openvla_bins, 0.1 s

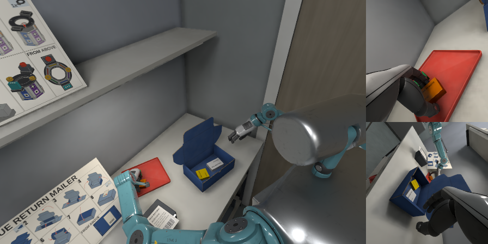R 286 93 1046, -14 55 82, -93 21 -31, 36, tips 15 22 124, 21 73 126, 5 72 125. L -227 321 1015, 6 76 65, 15 64 -76, 51, tips 15 -14 124, 21 -79 125, 4 -80 126. Base. Camera 881, -6 -79 -61

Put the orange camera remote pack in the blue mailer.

128 128 128 128 128 128 96 128 128 128 128 128 128 128 128 128 128 128 128 128 128 128 116 128 127 128 128 129 128 128 129 128 128 128 128
